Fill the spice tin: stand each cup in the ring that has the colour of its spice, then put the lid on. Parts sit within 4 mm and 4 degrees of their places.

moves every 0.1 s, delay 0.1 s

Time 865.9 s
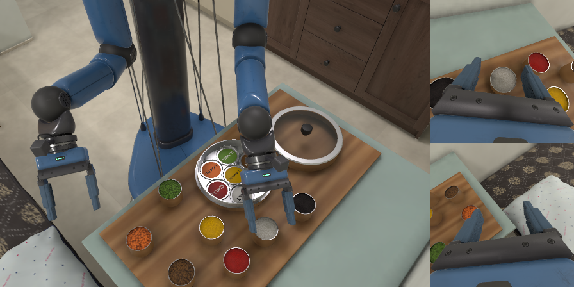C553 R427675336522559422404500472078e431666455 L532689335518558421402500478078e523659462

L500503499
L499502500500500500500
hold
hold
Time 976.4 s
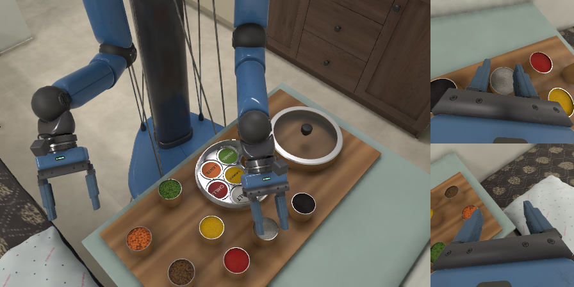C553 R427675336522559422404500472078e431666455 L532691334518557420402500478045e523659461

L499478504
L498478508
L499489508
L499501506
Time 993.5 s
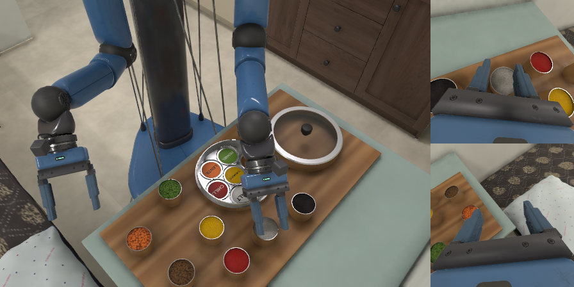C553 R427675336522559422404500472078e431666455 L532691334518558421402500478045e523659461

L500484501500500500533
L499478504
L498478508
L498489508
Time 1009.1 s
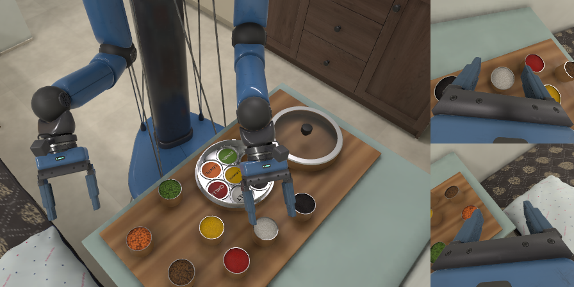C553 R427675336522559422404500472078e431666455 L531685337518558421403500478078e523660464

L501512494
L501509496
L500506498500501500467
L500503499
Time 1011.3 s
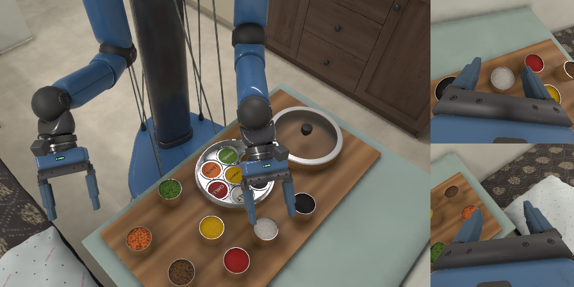C553 R427675336522559422404500472078e431666455 L531683338518558420402500478078e523660464

L501513495
L502514494
L501512495
L501509496
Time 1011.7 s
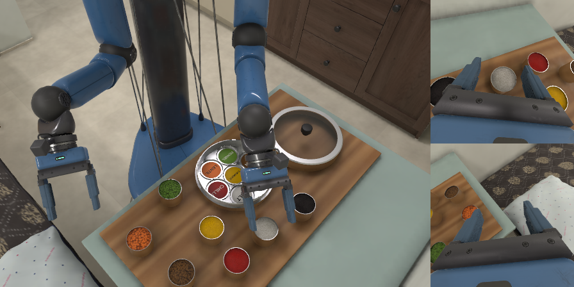C553 R427675336522559422404500472078e431666455 L532689336518558421402500478078e523659463

L500506497500500500467
L500503499
L500502500
hold
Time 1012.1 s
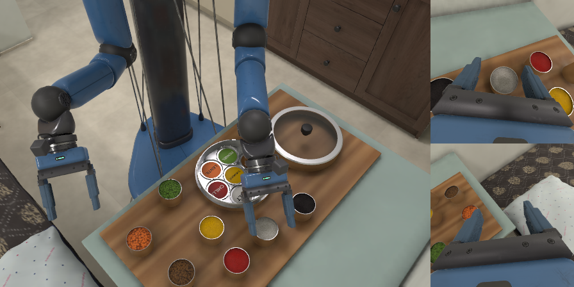C553 R427675336522559422404500472078e431666455 L532691335518558421402500478078e523659461

hold
hold
hold
hold
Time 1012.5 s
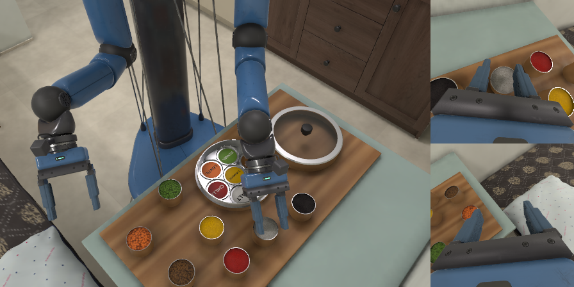C553 R427675336522559422404500472078e431666455 L532691335518558421402500478045e523659461

hold
L500492500
L500484501500500500533
L499479504
L498478507
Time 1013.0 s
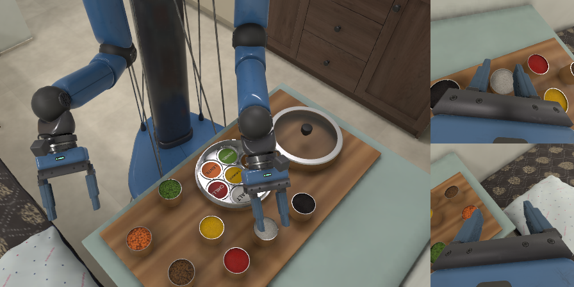C553 R427675336522559422404500472078e431666455 L532687335518558420402500478045e523659461

L498489507
L499501506
L500504504
hold
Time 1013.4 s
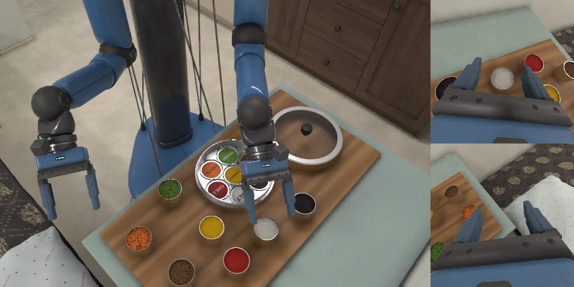C553 R427675336522559422404500472078e431666455 L531683338518558421402500478078e523660464

hold
hold
L500500500
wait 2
L500506497
L501512494
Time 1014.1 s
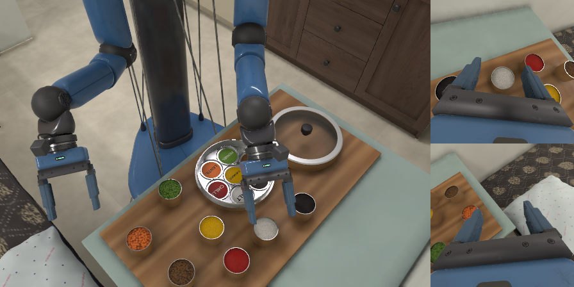C553 R427675336522559422404500472078e431666455 L531684338518558421402500478078e523660464

L501514493
L501512494
L501509496
L501506498499500500467
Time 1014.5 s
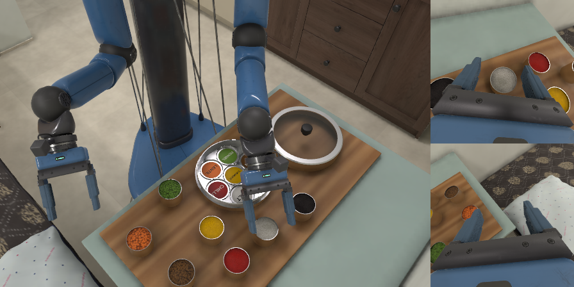C553 R427675336522559422404500472078e431666455 L532690335518558421402500478078e523659462

L500503499
L500502499500500500500
hold
hold
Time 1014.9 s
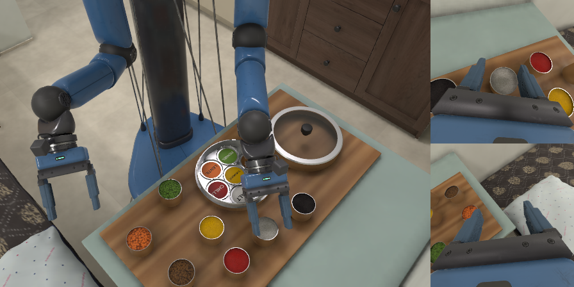C553 R427675336522559422404500472078e431666455 L532691334518558420402500478055e523659461

hold
hold
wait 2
L500492501
L500484502500500500533
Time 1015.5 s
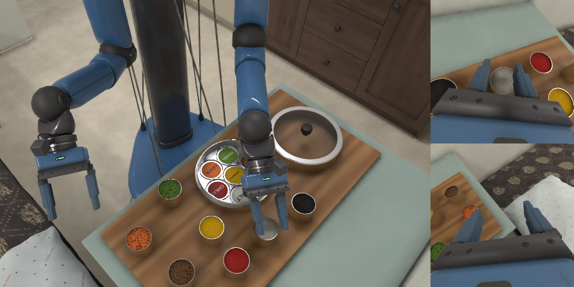C553 R427675336522559422404500472078e431666455 L532691334518558420402500478045e523659461

L499478504
L498478507
L498489508
L499501507
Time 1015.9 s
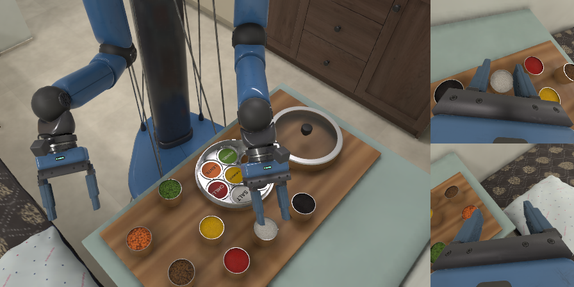C553 R427675336522559422404500472078e431666455 L531682337518558420402500478052e523659462

L500504504
hold
hold
hold
L500500500
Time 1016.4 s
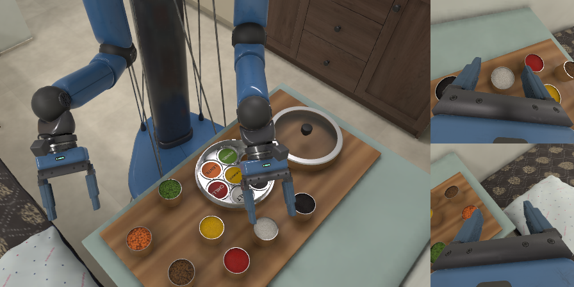C553 R427675336522559422404500472078e431666455 L531684338518558420402500478078e523660464

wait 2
L501506497
L501512494
L501514493
L501513494
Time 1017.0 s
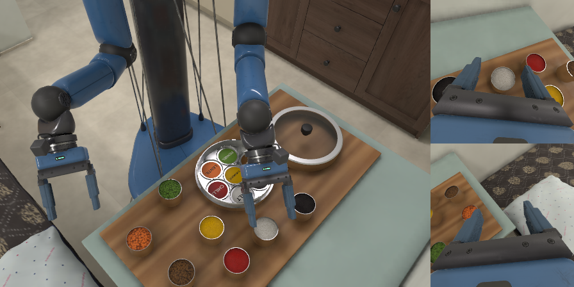C553 R427675336522559422404500472078e431666455 L531686337518558420402500478078e523659463

L501509496
L501505498500500500467
L500503499
L500502499
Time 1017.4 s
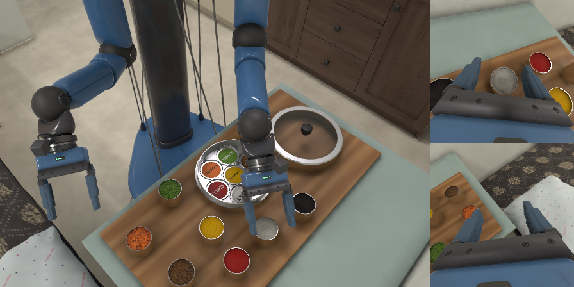C553 R427675336522559422404500472078e431666455 L532691335518558420402500478078e523659461

hold
L500500500
hold
hold
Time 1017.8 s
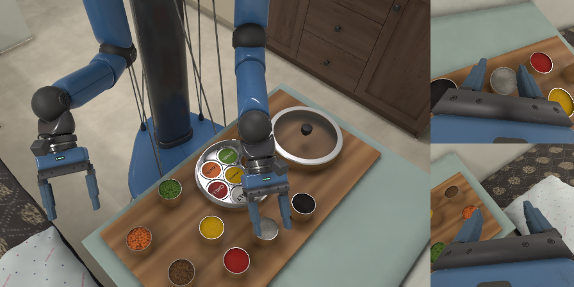C553 R427675336522559422404500472078e431666455 L532691334518558420402500478051e523659461

hold
hold
L500492500
L500484501500500500533
L499478505
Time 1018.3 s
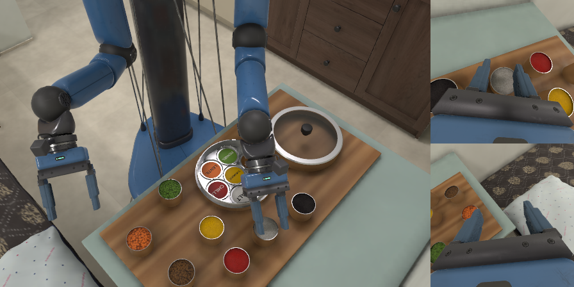C553 R427675336522559422404500472078e431666455 L532690334518558420402500478045e523659461

L498478508
L498489508
L499501506
L500504503
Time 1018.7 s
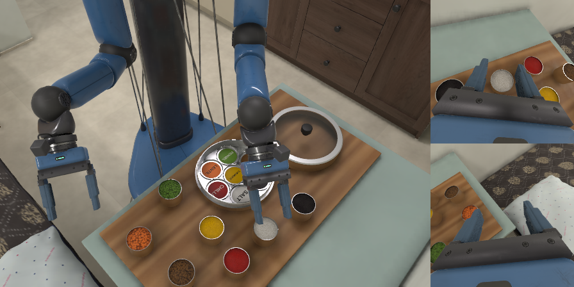C553 R427675336522559422404500472078e431666455 L531682337518558420402500478060e523659463

L500502501
hold
hold
hold
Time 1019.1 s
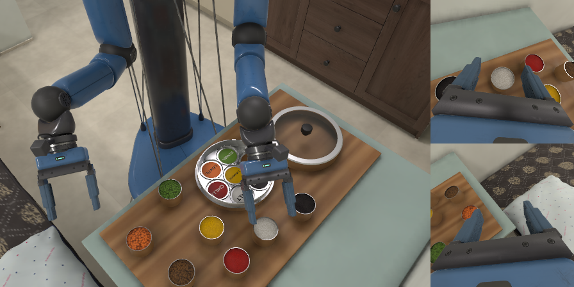C553 R427675336522559422404500472078e431666455 L531684338518558420402500478078e523660464

hold
L501506497
L501512494
L501514494
L501512495
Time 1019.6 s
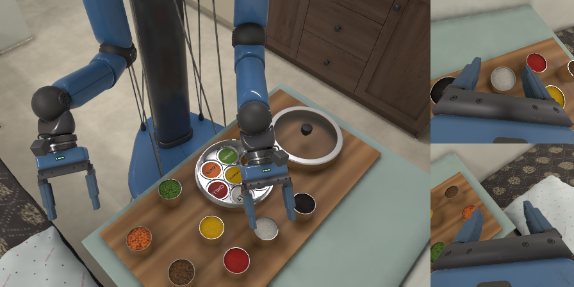C553 R427675336522559422404500472078e431666455 L531687336518558420402500478078e523659463

L501509496
L501506497500500500467
L500503498
L500502499
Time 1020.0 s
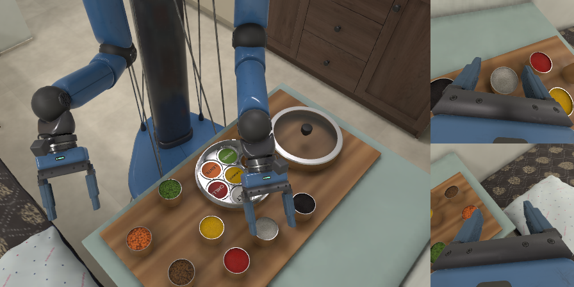C553 R427675336522559422404500472078e431666455 L532691335518558420402500478078e523659461

hold
hold
hold
hold
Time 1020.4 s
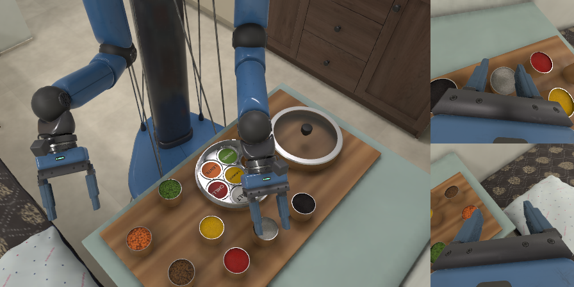C553 R427675336522559422404500472078e431666455 L532691334518558420402500478045e523659461

hold
hold
L500492500
L500484501500500500533
L499478504
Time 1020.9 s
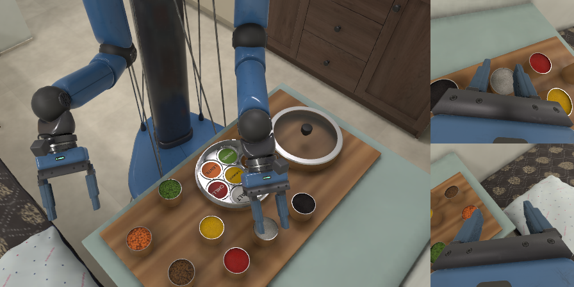C553 R427675336522559422404500472078e431666455 L532689334518558420402500478045e523659461

L498478508
L498489508
L499501506
L500504503
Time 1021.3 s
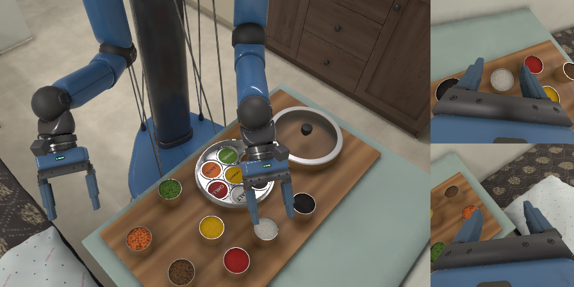C553 R427675336522559422404500472078e431666455 L531683337518558420402500478076e523659463

L500502501
hold
hold
L501506498
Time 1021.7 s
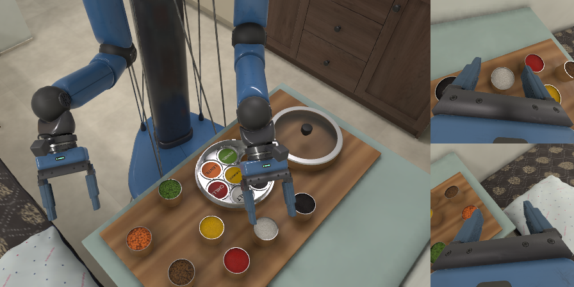C553 R427675336522559422404500472078e431666455 L531684338518558420402500478078e523660464

L501512495
L501514494
L501512494
L501509496
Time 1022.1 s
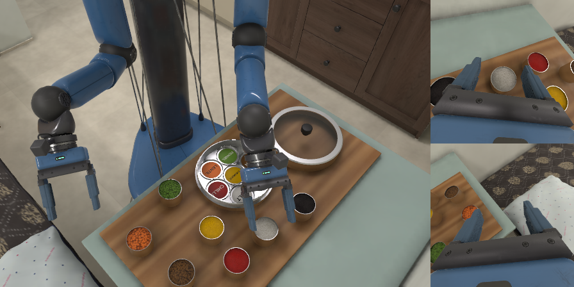C553 R427675336522559422404500472078e431666455 L532689336518558421402500478078e523659463

L501506497500500500467
hold
L500501499
L500501500
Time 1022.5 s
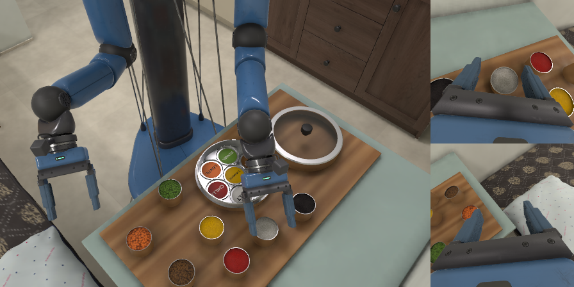C553 R427675336522559422404500472078e431666455 L532691335518558421402500478077e523659461

hold
hold
hold
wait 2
L499492500
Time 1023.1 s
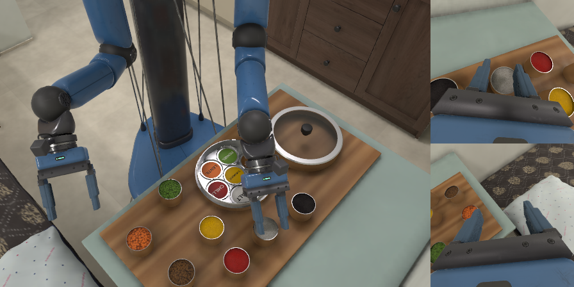C553 R427675336522559422404500472078e431666455 L532691335518558421402500478045e523659461

L499484501500500500533
L499478504
L499478507
L499489508
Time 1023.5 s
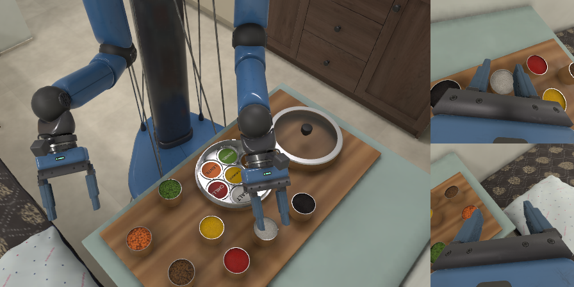C553 R427675336522559422404500472078e431666455 L532685335518558421402500478045e523659462

L499501507
L499504503
hold
hold
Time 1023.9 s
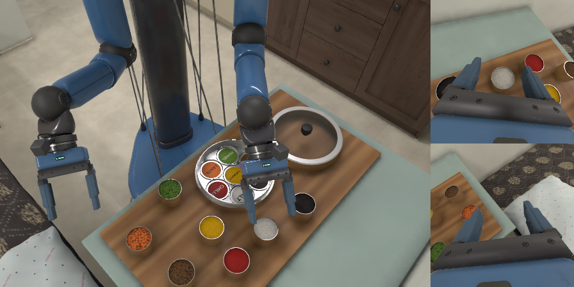C553 R427675336522559422404500472078e431666455 L531683338518558420402500478078e523660464

hold
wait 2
L501506498
L502513495
L502514494
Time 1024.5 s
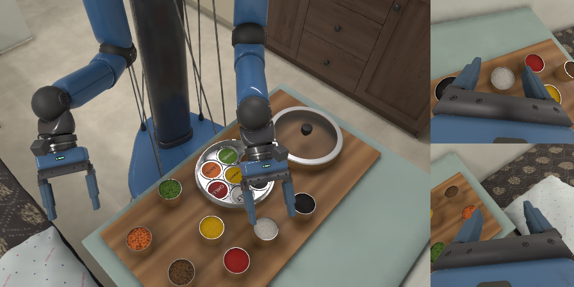C553 R427675336522559422404500472078e431666455 L531684338518558420402500478078e523660464

L501512494
L500509496
L500506498500500500467
L500503499
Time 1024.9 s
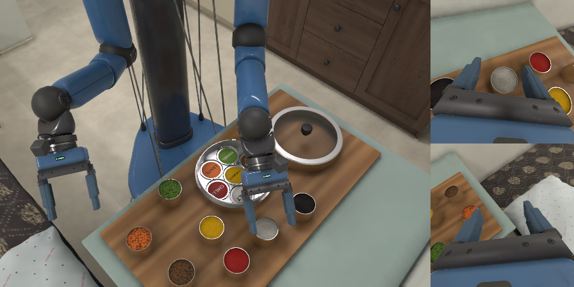C553 R427675336522559422404500472078e431666455 L532690335518558421402500478078e523659462

L500502499
hold
hold
hold
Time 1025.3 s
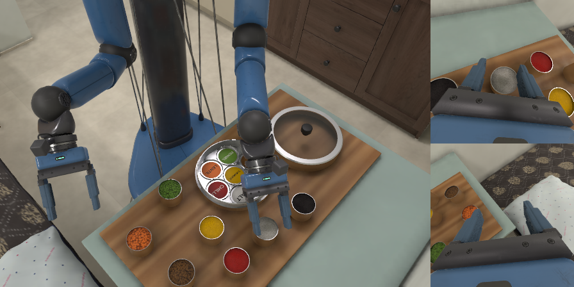C553 R427675336522559422404500472078e431666455 L532691335518558421402500478053e523659461

hold
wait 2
L500492501
L500484501500500500533
L499478504
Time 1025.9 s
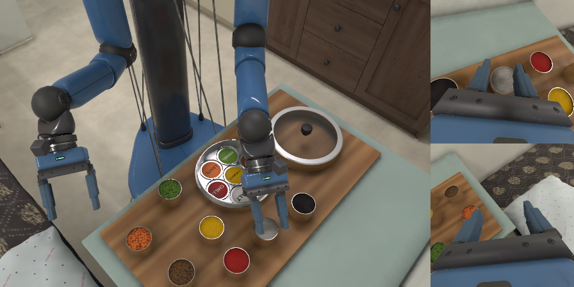C553 R427675336522559422404500472078e431666455 L532690335518558421402500478045e523659461

L499478507
L498489508
L499501506
L500504503
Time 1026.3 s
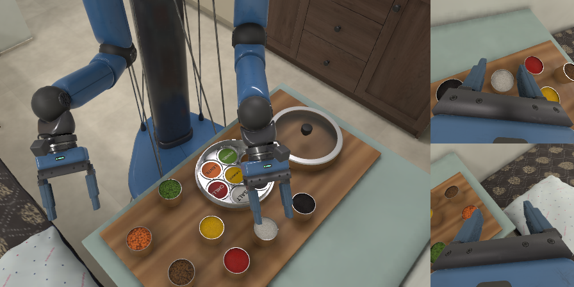C553 R427675336522559422404500472078e431666455 L531682337518558421402500478066e523659463

L500502501
hold
hold
L500506497
